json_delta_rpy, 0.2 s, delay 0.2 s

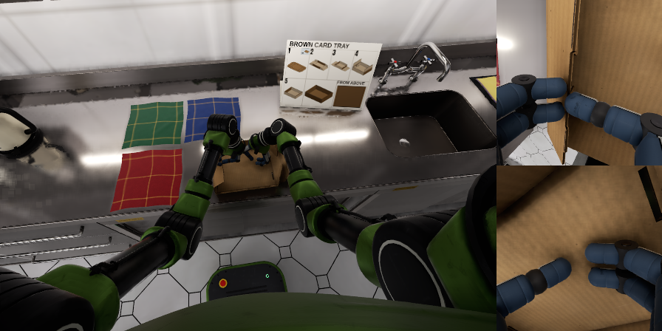R 588 -111 6, -10 16 -98, -47 -88 -10, 12, tips 0 -15 130, 12 13 131, -12 14 130. L 554 23 82, 0 37 -93, 0 -93 -37, 0, tips 0 -3 127, 12 -18 130, -12 -19 130. Base. Camera 97 -9 873, 48 -7 -88, -15 -99 0

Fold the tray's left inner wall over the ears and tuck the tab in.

{"right": {"grip": 0.16}, "left": {"position": {"x": -0.1, "y": -3.2, "z": -7.3}}}
